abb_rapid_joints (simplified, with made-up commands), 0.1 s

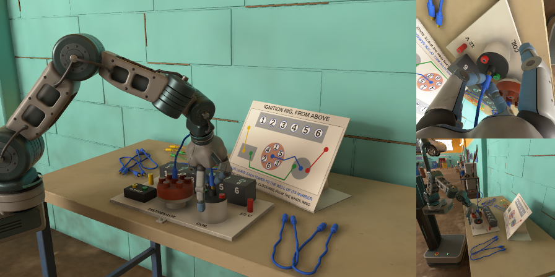R joints 82 -45 33 92 -35 39 -130, 549 -306 117, 40 27 -88, -50 86 3, 9, tips 0 -13 156, 98 0 156, 0 15 157, -98 0 156. Torso joints 571. Base. Camera -136 -1112 529, 62 74 -27, 76 -65 -2
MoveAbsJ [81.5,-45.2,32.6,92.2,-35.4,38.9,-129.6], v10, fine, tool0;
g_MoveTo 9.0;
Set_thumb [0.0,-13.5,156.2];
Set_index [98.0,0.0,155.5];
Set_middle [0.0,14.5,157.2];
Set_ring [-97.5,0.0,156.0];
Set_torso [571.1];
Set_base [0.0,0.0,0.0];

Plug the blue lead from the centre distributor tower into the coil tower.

MoveAbsJ [81.5,-45.1,32.8,92.2,-35.5,39.1,-129.7], v20, fine, tool0;
g_MoveTo 0.0;
Set_thumb [0.0,3.5,145.9];
Set_index [98.5,0.0,155.3];
Set_middle [0.0,-14.0,138.8];
Set_ring [-98.2,0.0,155.2];
